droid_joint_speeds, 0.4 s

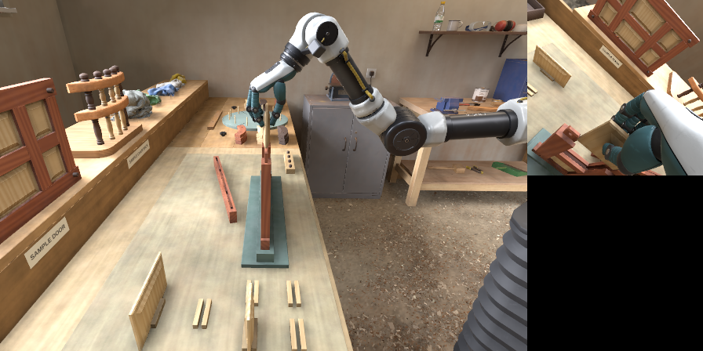R joints 75 36 64 13 -103 0, 546 -567 396, -1 -1 -100, 90 -43 0, 10, tips 15 35 124, 22 60 125, 3 60 125, -12 58 121, -27 57 109. Torso joints 402. Base. Camera 937 26 598, -49 -75 -44, -84 54 1

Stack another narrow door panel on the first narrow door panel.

[-0.08, 0.02, 0.05, 0.05, 0.02, 0.03, 1.00, 0.000, 0.000, 0.000, 0.000, 0.000, 0.000, 0.000, 0.000, 0.000, 0.000, 0.000, 0.000, 0.000, 0.000, 0.000, 0.000, 0.000, 0.000, 0.000]
